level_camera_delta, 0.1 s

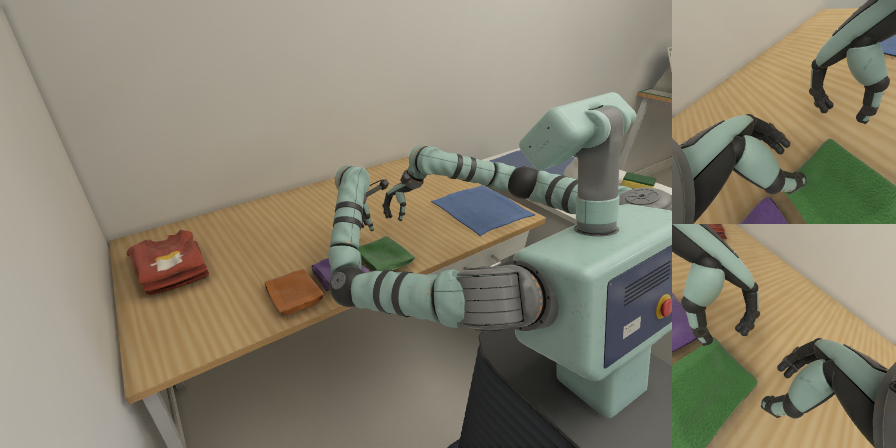R 154 648 1024, -7 93 -37, -60 26 75, 38, tips 13 14 104, 18 65 105, 4 65 105. L 68 648 977, 37 92 -14, 33 -27 -91, 38, tips 13 -14 104, 17 -65 105, 4 -64 105. Base. Camera 1523, -2 55 84, 100 4 0

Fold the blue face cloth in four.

R528496515505502499501t500500500i500500500m499500500 L521496511503498503501t500500500i500500500m500500500 B500500500
